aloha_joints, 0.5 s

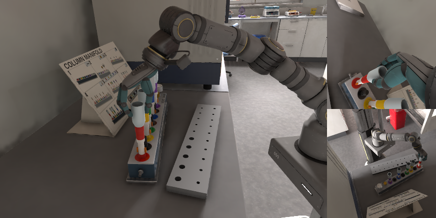R joints -151 -55 -95 53 -70 72 19, 640 59 197, 0 0 -100, 99 14 0, 25, tips 12 19 104, 20 57 105, 5 57 105. Torso joints 457. Base. Camera 614 532 431, -7 -89 -44, -99 10 -4
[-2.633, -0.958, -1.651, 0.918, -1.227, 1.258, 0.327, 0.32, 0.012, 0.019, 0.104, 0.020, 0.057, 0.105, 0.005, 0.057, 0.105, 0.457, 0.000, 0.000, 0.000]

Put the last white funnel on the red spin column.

[-2.678, -0.949, -1.653, 0.838, -1.223, 1.298, 0.293, 0.42, 0.012, 0.014, 0.105, 0.020, 0.061, 0.105, 0.005, 0.060, 0.105, 0.457, 0.000, 0.000, 0.000]
